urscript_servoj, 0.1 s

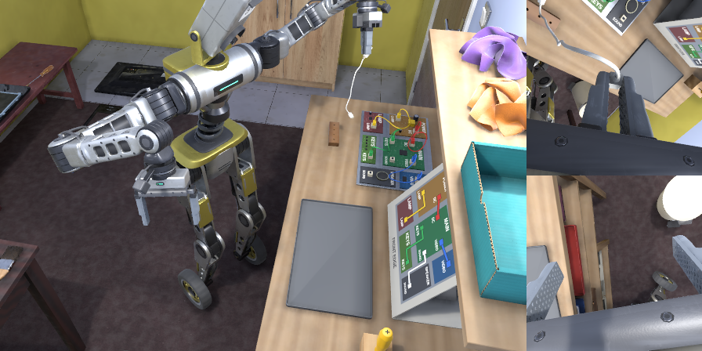R joints 126 80 -98 107 -91 105 -107, 398 -431 341, 26 -16 -95, -73 -68 -9, 110. L joints 92 102 -50 105 117 -106 78, 295 450 389, 35 -29 -89, 82 -37 44, 12. Torso joints 481. Base. Camera 1045 -753 1167, -51 49 -70, 70 72 0
servoj([2.1996, 1.3984, -1.7026, 1.8758, -1.5935, 1.8351, -1.8756]) # right
rq_move(0) # right
servoj([1.6045, 1.7784, -0.8766, 1.8256, 2.0366, -1.8529, 1.3675]) # left
rq_move(228) # left
set_torso([0.481])
set_base([0.000, 0.000, 0.0000])

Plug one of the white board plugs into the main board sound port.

servoj([2.2002, 1.4029, -1.7017, 1.8772, -1.5939, 1.8347, -1.8786]) # right
servoj([1.6042, 1.7769, -0.8751, 1.8261, 2.0360, -1.8548, 1.3697]) # left
rq_move(255) # left
set_base([0.000, 0.000, 0.0302])
